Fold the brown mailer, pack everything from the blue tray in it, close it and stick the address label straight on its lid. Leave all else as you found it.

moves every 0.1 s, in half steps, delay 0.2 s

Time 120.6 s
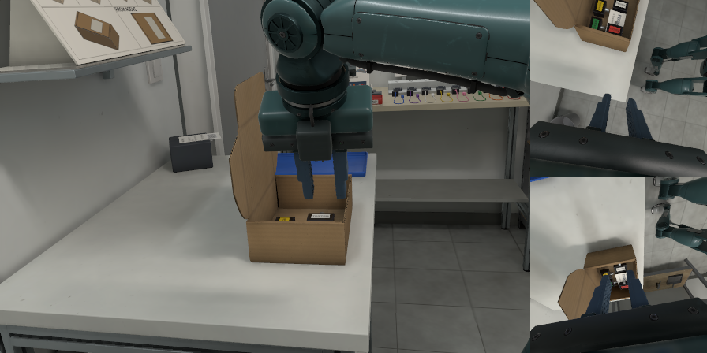C518 R527551505492590458598500480026e598528551 L513550388509591541598499479026e570513324

R413512528492502503500 L430510565507500500500e446504581
R437508521494502502500 L430508565506500501500
R471502510 L425508571506500501500
L442506557506500501500
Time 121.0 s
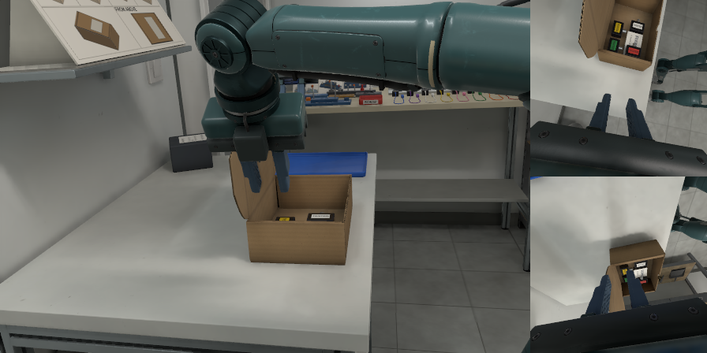C518 R509554511490587453598500480026e586527539 L497552402510589545598499479026e558512341

L473504528503500501500
hold
hold
hold
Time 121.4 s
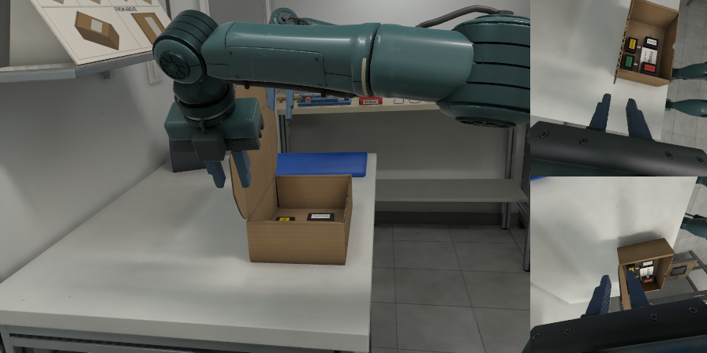C518 R505554513490587451598500479026e583526535 L486553413511587548598500479026e549515358

hold
R493508483499502498500 L495502513499500498500
R486514466501504497500 L491506526501502497500
R486516454501502497500 L493510536
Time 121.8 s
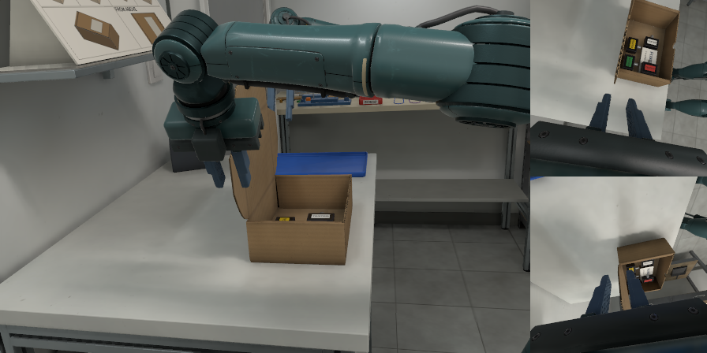C518 R505554512490587452598500479026e583526535 L486553413510587548598500479026e549515358

R490512454 L499512537499502498500
R495506467 L507510542
R498502489500500500474 L511510541500500500474
L508506526
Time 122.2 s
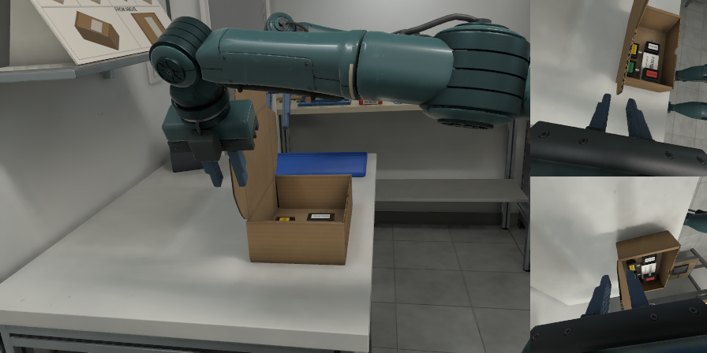C518 R502557504490587452597498478026e580528532 L485555419512587548597498477026e547517366

R500500500
hold
hold
hold
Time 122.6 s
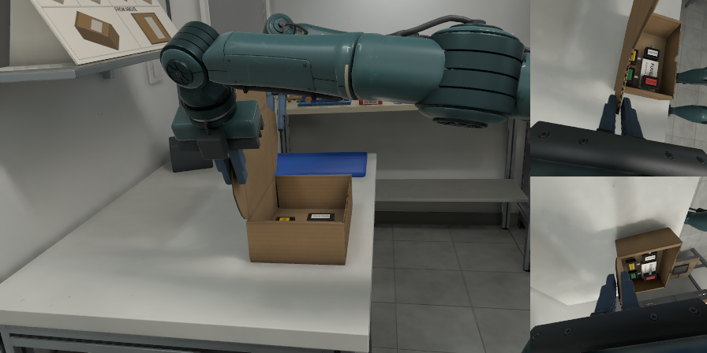C518 R502557503490587452597498478009e580528531 L486556425512587548597498477009e547517367

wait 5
L502498499
hold
hold
hold
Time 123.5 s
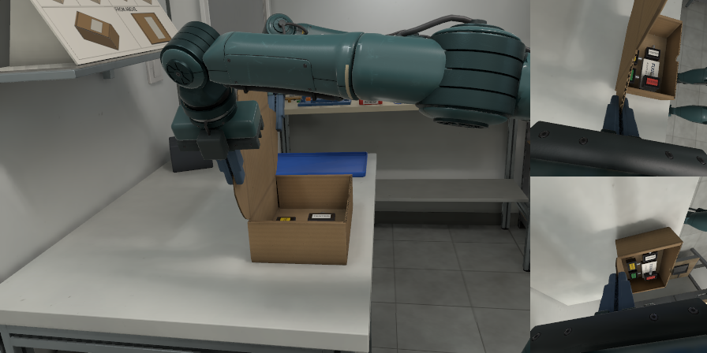C518 R502557503491587452597498478002e580528531 L486556425512587548597499478002e547517366

R509500496500524500500 L509498499499476498500
R520498494500548500500 L520498498498452497500
R526498489501558502500 L529498500499442498500e532460422
R524500486501556502500 L528498502499444498500
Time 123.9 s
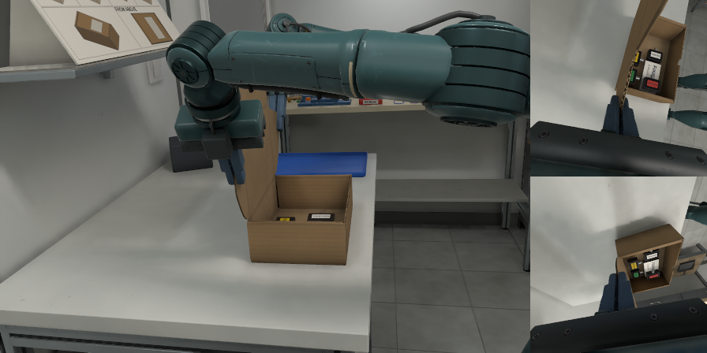C518 R503557502486587453594498467002e581528533 L487556425507587548599499489002e548516363

R522500483499556503500 L528498505499444498500
R522500483499556503500e537486533 L529498507500442500500
R521500478501558504500 L530500508501442502500
R520500476501558504500 L530500511501442502500
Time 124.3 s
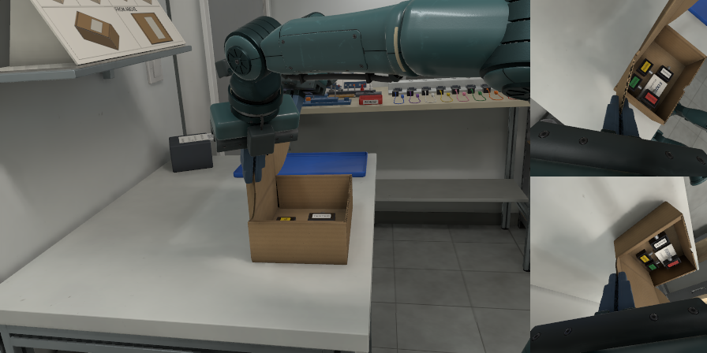C518 R507557500469587462576499436002e592529546 L492556425488587547597500525002e555508349

R517502476500556507500 L529502514502444503500e524456503
R516504474500556510500 L527502518503442505500e517466510
R514504474498560511500 L526504521505442507500e507478517
R511504470498562511500 L523504523506440505500e495490525
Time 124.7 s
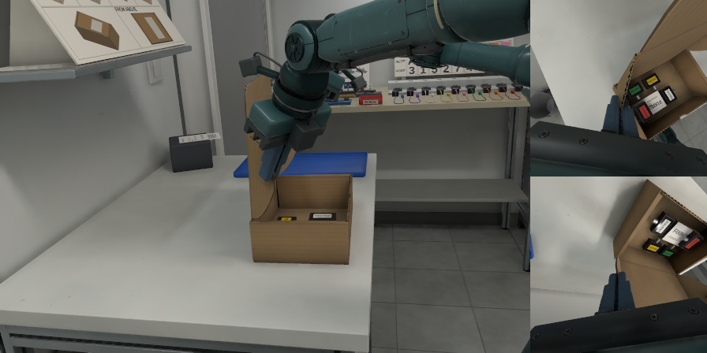C518 R512558495452586481539502408002e597525549 L499557427464585538575502566002e562498346

R506506469496564512500 L521504527509438506500e490488538
R505506468496564515500 L518506529510436508500e491478557
R505508472495556518500 L518506526511444512500
R509512474498546521500 L519510521511454516500
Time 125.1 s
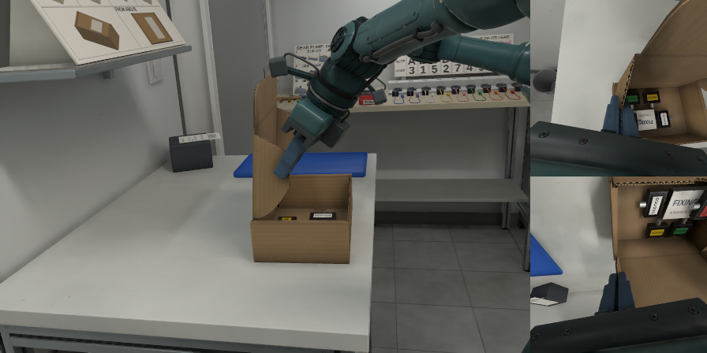C518 R514558489442581505494501400002e593522546 L503557431445581521538502592002e562494352

R515520480500530532500 L524520510514470527500e490502528
R521528485504514541500 L528528502514484539500e483520514
R525534490508504548500 L528536498512494545500
R524536493512500545500 L523538499510500546500
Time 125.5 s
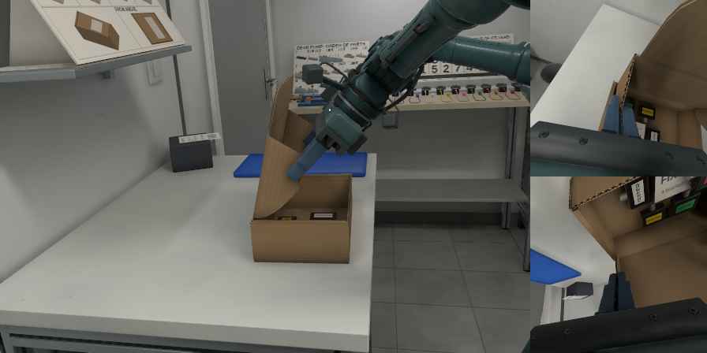C518 R517562485431569523465496406002e587521539 L507560434428569509510497599002e561490362

R519530499516490538500 L515534494504512541500
R514524503518482526500 L510528490497520531500
R507514503513484513500 L505518494494516516500e487526487
L502508499498506504512
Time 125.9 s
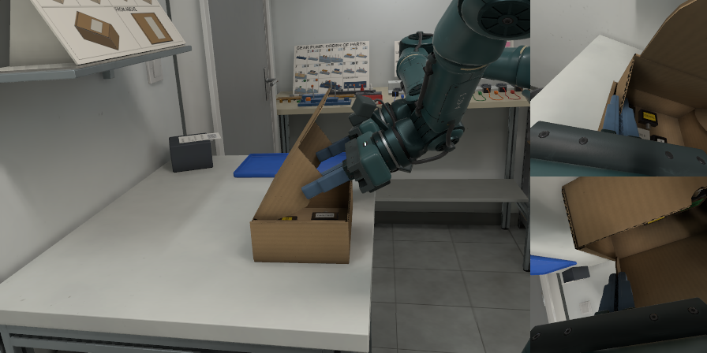C518 R522568484413542525470495405002e587528540 L512567433410542516515495599002e556496366

R499500498
hold
L498500501
L502502499
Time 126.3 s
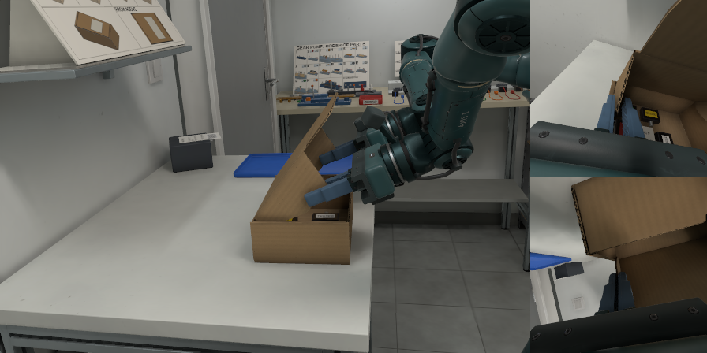C518 R522569485411539522475498403002e589529542 L513568432409538519519498598015e555499365

L515506494497504499500
L531512488496506501500
L539514486494508502500
R499500498501500502500 L539514478490510500500e505496489
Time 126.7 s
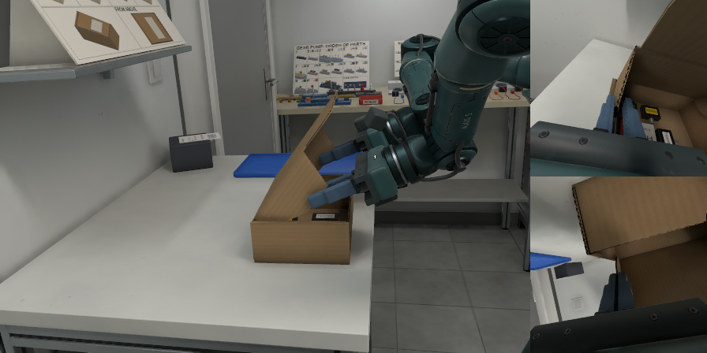C518 R522569485411539522475498403002e589529543 L515569431410539520521499598014e555500364

L523500445479520488500e543460429
R500500500 L507480415467530474540e590442363
R500500500 L507458425461534468540e609448362
L513444459459534472540e599456410
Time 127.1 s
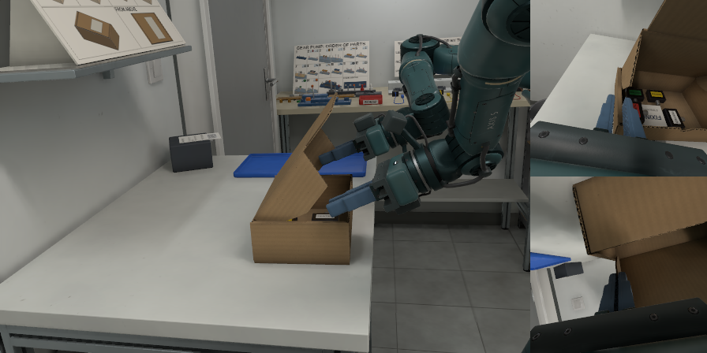C518 R522569485410539522475498403002e588529542 L521570423415546525532509594014e558497358

L511426485460530477540e583454455
L510414493460526481534e563462479
L510408493461524483500e539480486
L512404492458526481500e513496491
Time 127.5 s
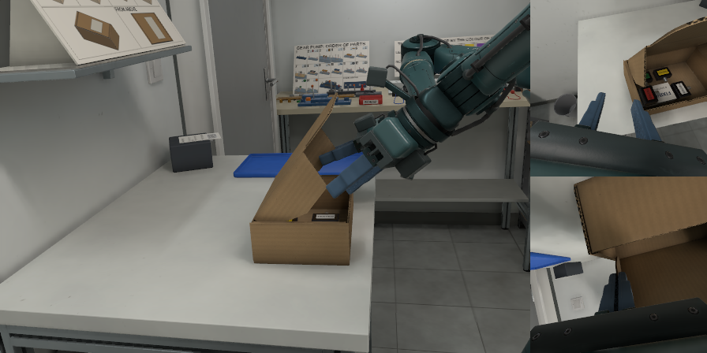C518 R522569484410539522476498403002e589529542 L523557414431568526555526579047e578487337

L511398495453530477500e488506503
L508418502454538476500e462516516
L500446510459546472500e450518530
L480470528462556473500
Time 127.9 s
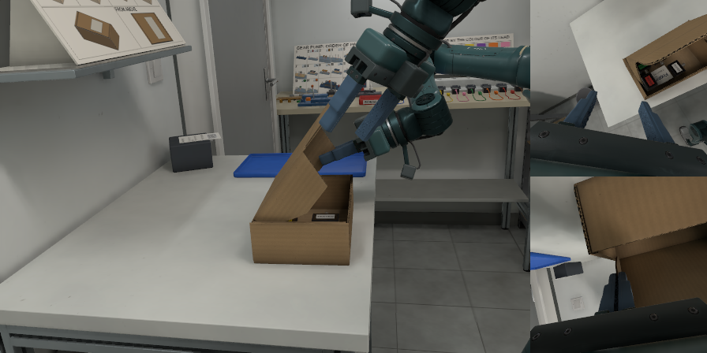C518 R522569484410539522475498403002e589529543 L525536413446583515573538556068e582485335

L465478551465566473500
L453484573469570475500
L451488584473566478500
L459498589481548479500
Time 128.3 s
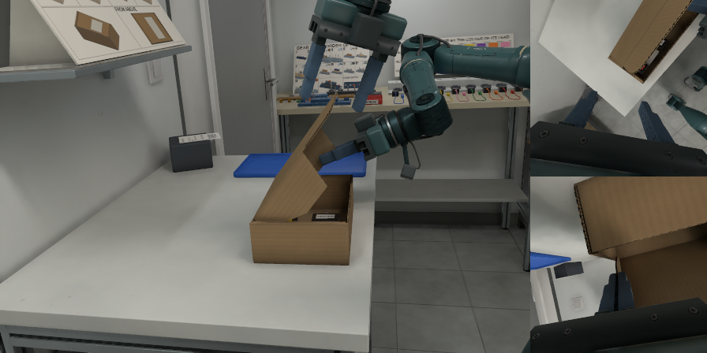C518 R522569484410539522475498403002e589529542 L521530419465593509593533517068e571487346

L468506588486528480500e470508630
L478532585491512484500
L487556584495504486500
L509564552498500487500
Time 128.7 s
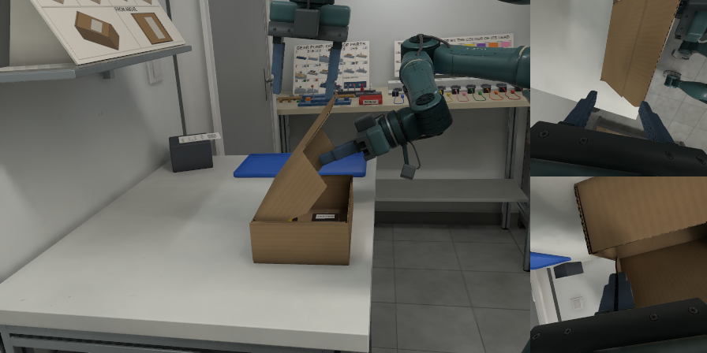C518 R522569484410539522475498403002e589529542 L513529439486599503597514478068e561489372

L528552512498498487500
L532548493497498485500
L523556494496500483500
L509562499495500479500
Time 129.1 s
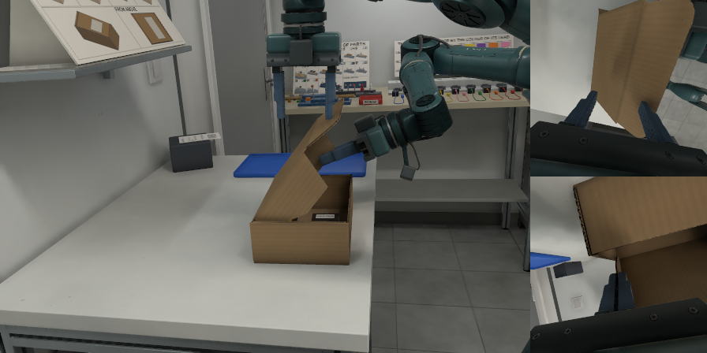C518 R522570484410537522475498403002e589530543 L515541448497600501597503478067e557494384

L499562498494500477500
L486556500495498479500
L478550503495498482500
L480534502497500488500
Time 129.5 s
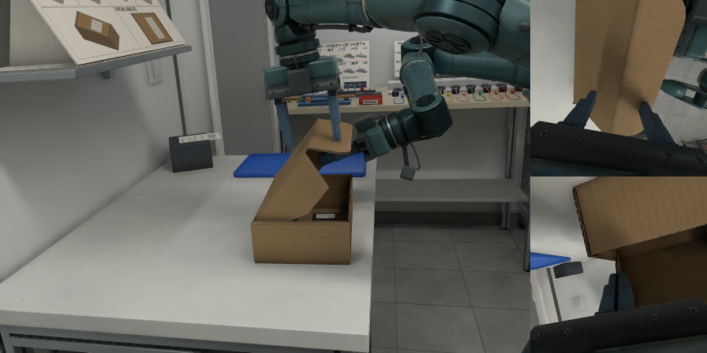C518 R522570484410538522475498403002e589530543 L517552448513599497596487477068e553501387

hold
hold
hold
hold
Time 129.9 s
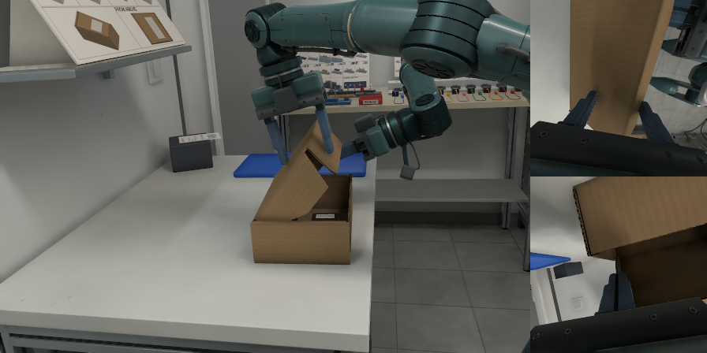C518 R522570485410538522475498403002e589530543 L515557448522597495595478478068e551508394

R500500500500500500510 L498508497
R503500501500500500512 L501510497
R518506498503498501500
R534512496504494499500e505498504 L496506498
R544518497506494498500e506500508
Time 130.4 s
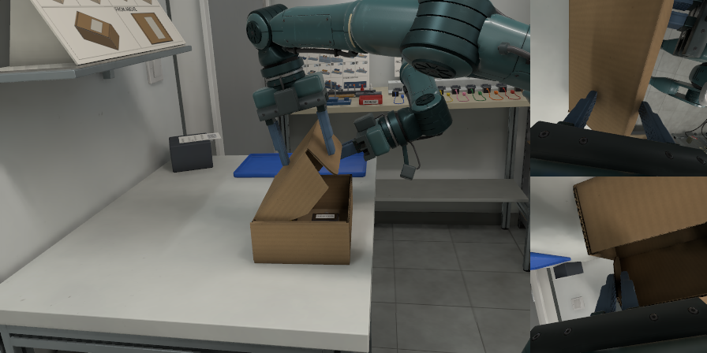C518 R522569485410538522475498403009e589529543 L515557448521598495595478477068e551508393

R542514505508492494500e513488513
R544500535513480477500
R544480567521468459526 L496504498501498504497
R536472577527462457500 L501510497502498513500
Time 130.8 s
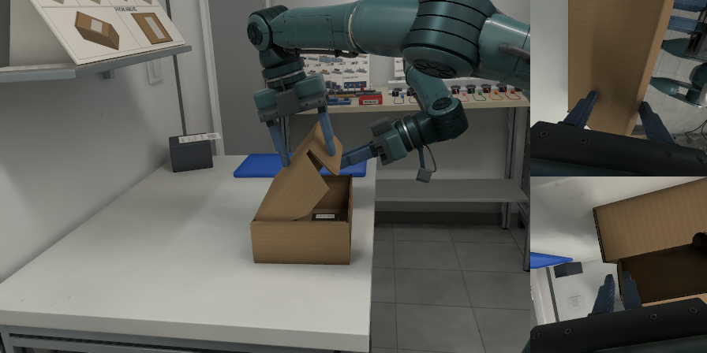C518 R531572484410539519480503402014e590529544 L515558448521598495595478478068e551508393

R522472567529460465500 L507516495504500519492e505474458
R511474563536462471500 L507522495507500524500
R506476559541462474500 L507524495505500525491
R502478557547462480500 L504526495506500527500
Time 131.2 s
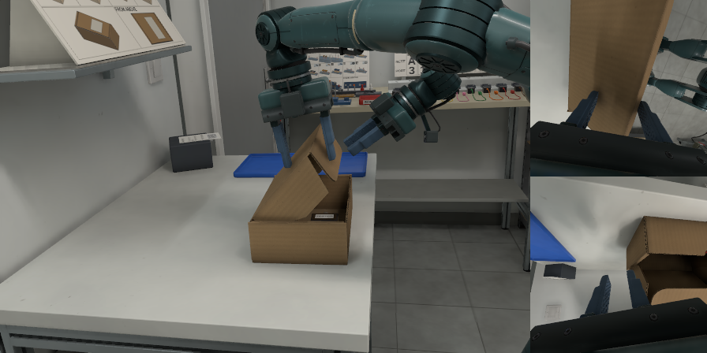C518 R537568497419558507504518402027e616520560 L516559448516599496596484478064e551505388

R500480553552462484500e531480503 L505526497505500525500
R497482548557462488500 L502528496506498527500
R491484543560462493500 L502530496506498527500
R485486535565460499500 L505530497505500528500
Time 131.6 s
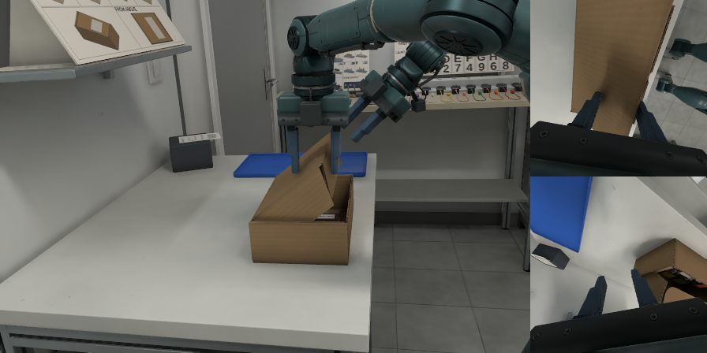C518 R539562510429570506538546420040e627517563 L518564448494600501597506477054e553500380

R484488526562460506500 L505530497505500528500
R489494515542472505500 L505532497506500527500
L507530495505500525500
L505522497504500517500
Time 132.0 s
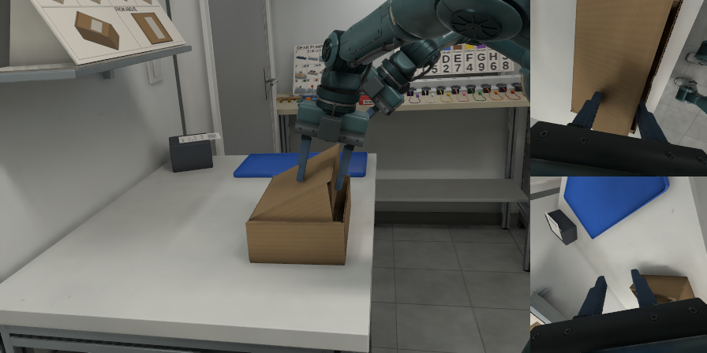C518 R537559517427566516557572461040e628515562 L519569447474596506594527479054e555496375

L505510497501500502519
L515498494495500475500
L528492491488500450539
L529490492487500446500
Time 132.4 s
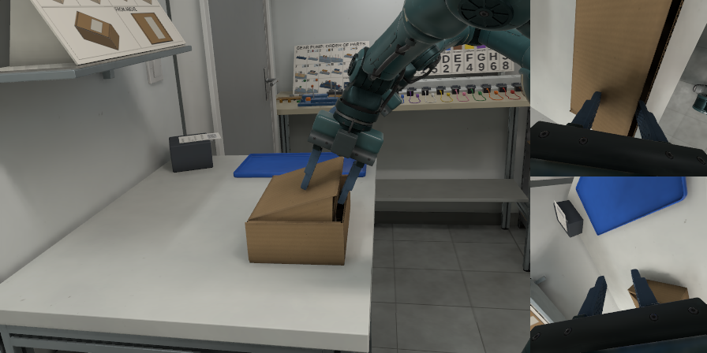C518 R536559518425564517558575469040e628515562 L520573447462592509590539480056e556494374

L528494495491500455529e487522516
L522502497494500473500
L513508498495500486500
L504516499
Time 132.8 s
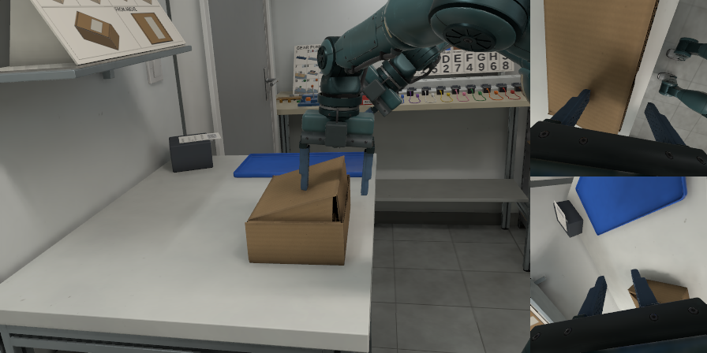C518 R536559518426565517558575469040e628515562 L525571446491600502597510478088e553500375

L504526499
L502538499
L500542500
L500530500
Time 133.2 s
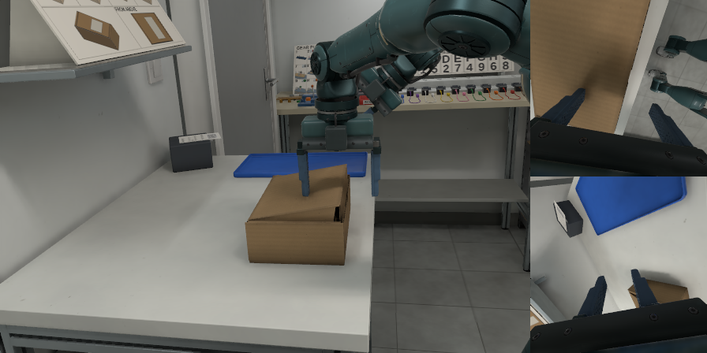C518 R536559518426565517558575469040e628515562 L527573445500600500598500478103e552501377

hold
hold
hold
hold
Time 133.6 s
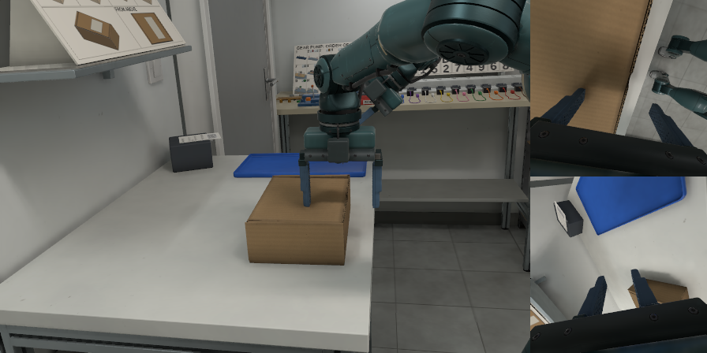C518 R536559518425564517558575469040e628515562 L527578445498600500598502478103e552503377

hold
hold
R497502502
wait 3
R482504537504494502500 L500480500
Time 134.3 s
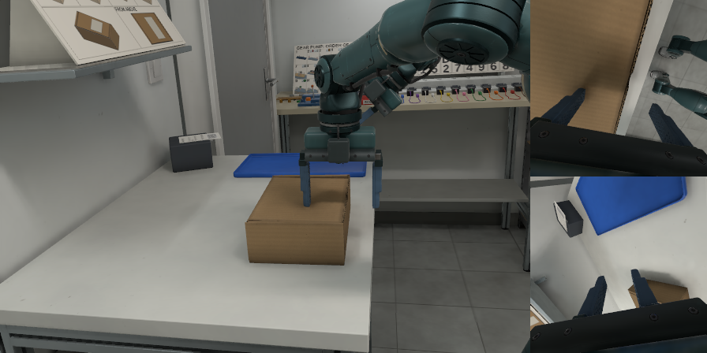C518 R536559518425564517558575469040e628515562 L527578445498600500598502478103e552503377

R466508577505490504500 L495452493501502494460
R459510596505488504500 L474448469507506495460
R461508595506488505500 L451462436513510494460
R460508590506486505500 L438478421517512493460
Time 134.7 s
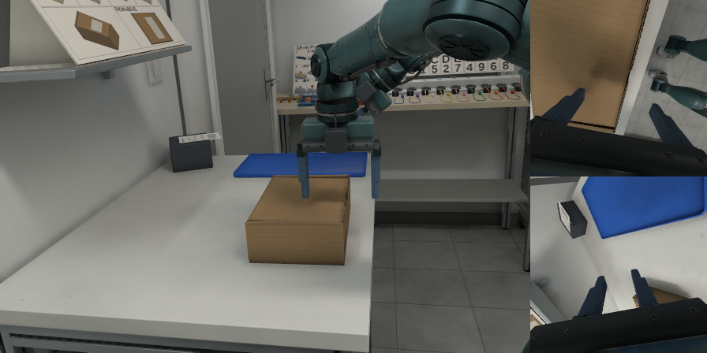C518 R532560529424563515558577473040e632519564 L527572444500600501597500477099e552501376

R461510595505488504500 L437480419517514493460e503522427
R461510599506488505500 L437478419515514494460e507520437
R461510595508488504500 L436476418517514496460e506524445
R461510592508488504500e488514501 L437478419518512495500e502526457
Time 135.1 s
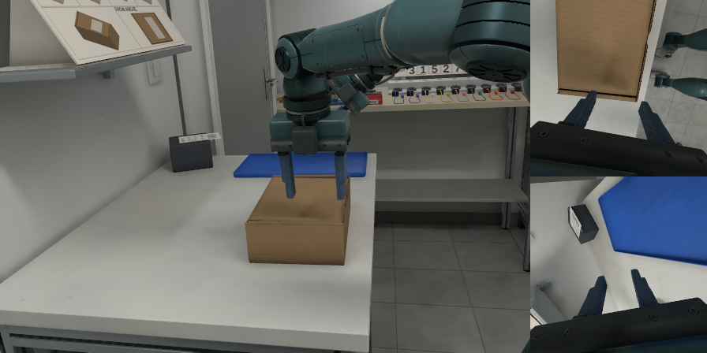C518 R523562549421560510558579482040e638524566 L514567428505599512595499468063e553505361

R460510593508486504500 L441480424515512494500
R461512595505486504500 L464488454509508496500
R461510595506488505500 L487496485
R461510595506488505500
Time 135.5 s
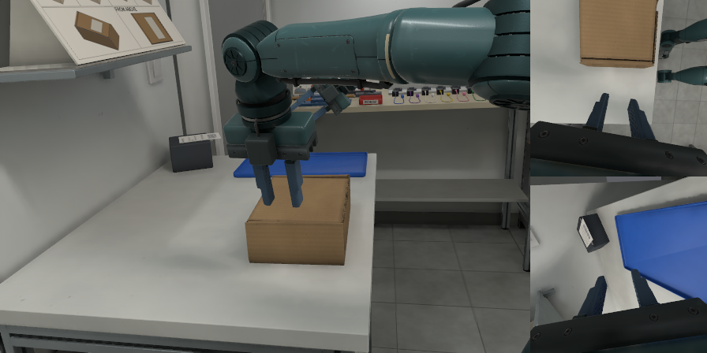C518 R517564566419558506557582490040e636527566 L503562413510597522592500461032e554510351

R465512590507488503500
R475508556504492502500
L500502500
R500498500
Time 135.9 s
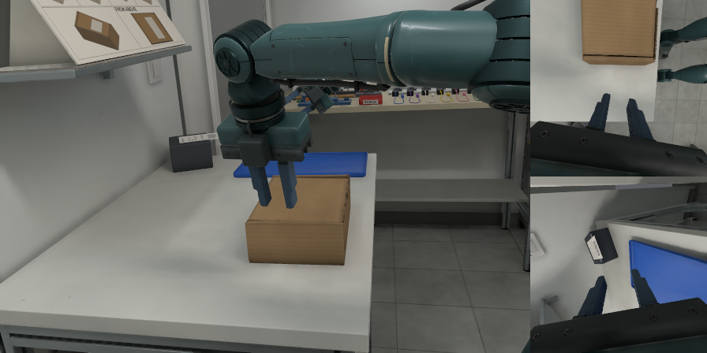C518 R508567587416555501555584499040e626530565 L501562411511597524591500459028e553511351

hold
hold
hold
hold
L498500501
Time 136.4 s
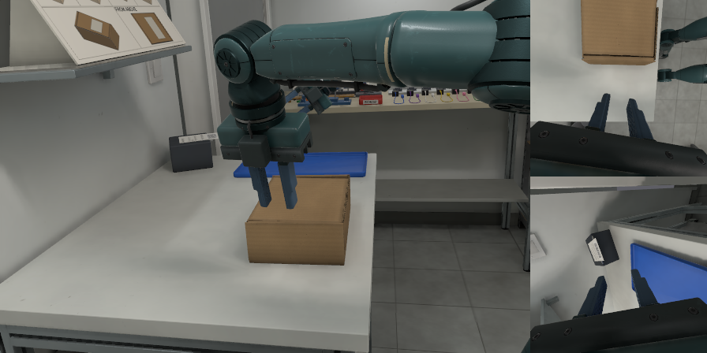C518 R508567588416554500554584499040e625531564 L501562411511597524591500459028e553511351

hold
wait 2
B501498501
B502493505
B504487511
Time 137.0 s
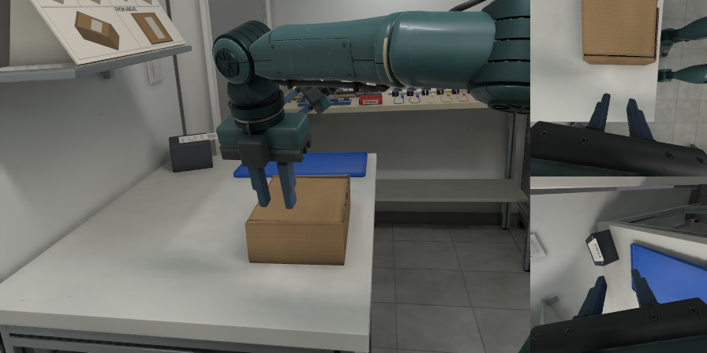C518 R508567588416554501554584499040e625531564 L501562411511597524591500459028e553511351

B505480517
B507474521
B508469524
B509466527
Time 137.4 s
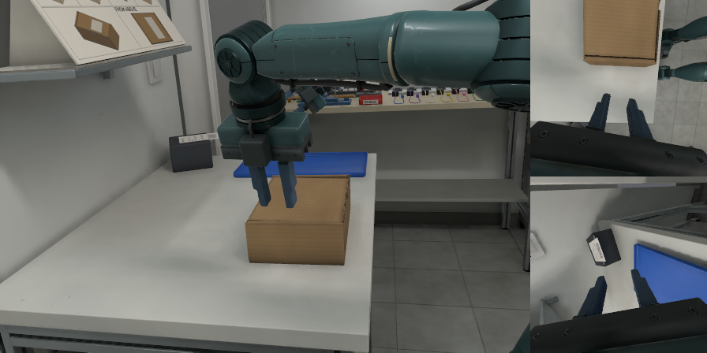C518 R503567589416554498554584501040e621531569 L501562412510597524592500462028e555511353

B510465528
B510466528
B509467526
B508470524
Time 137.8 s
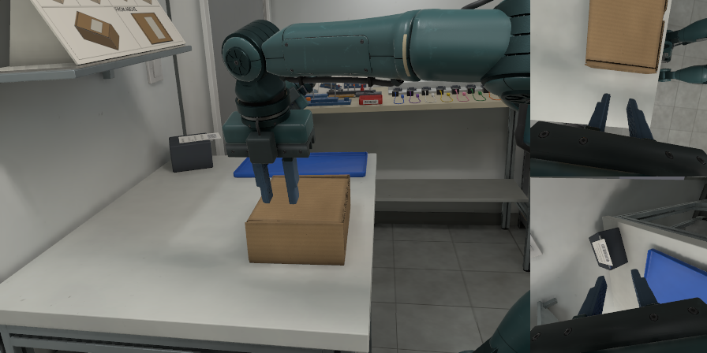C518 R492567592416554493554584504040e609531581 L502562415509597524595500468028e560511361

B507475520
B505481516
B503488510
hold
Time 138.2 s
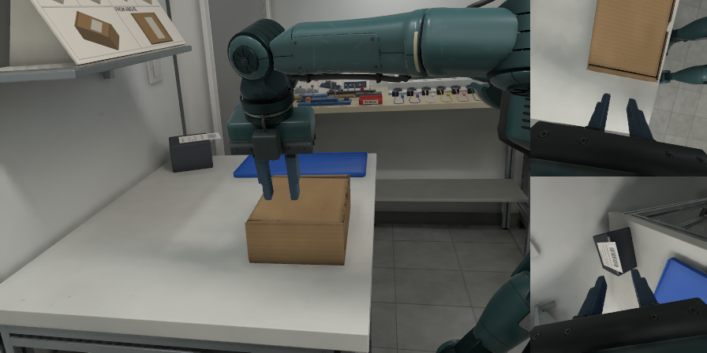C518 R478567594417554486554584509040e598531591 L502562419507597525597500476028e564511368

hold
hold
hold
hold
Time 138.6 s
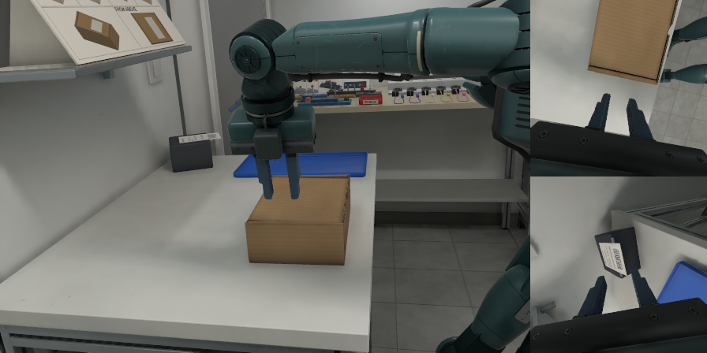C518 R475567594418554484554584510040e595531593 L503562420506597525597500478028e566511370

R472534498498500508500
R446562496497500517500
R439562496497500514500
R447532497
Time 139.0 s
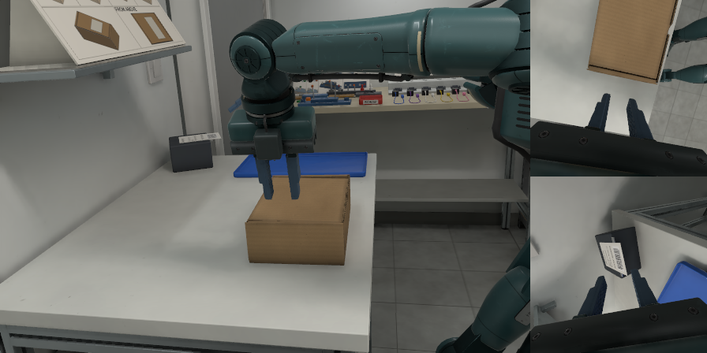C518 R474568594416552484552585509040e593532592 L503562419506597525597500478028e565511370

R457508493
R464504491500500500470
R477498494
R490492500
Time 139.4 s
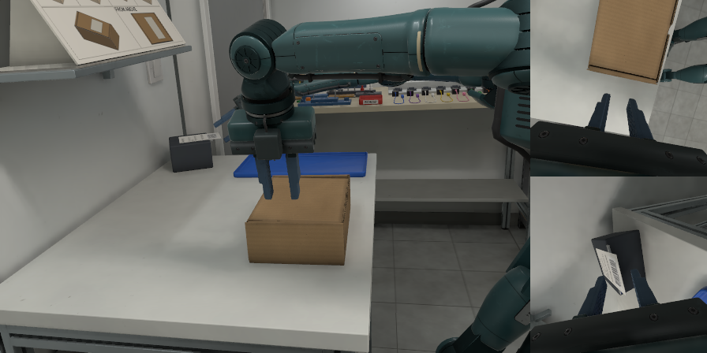C518 R463577593413547484546588509040e582540586 L503562419506597525597500478028e566511370

R498490501
hold
hold
R500500500500500500490
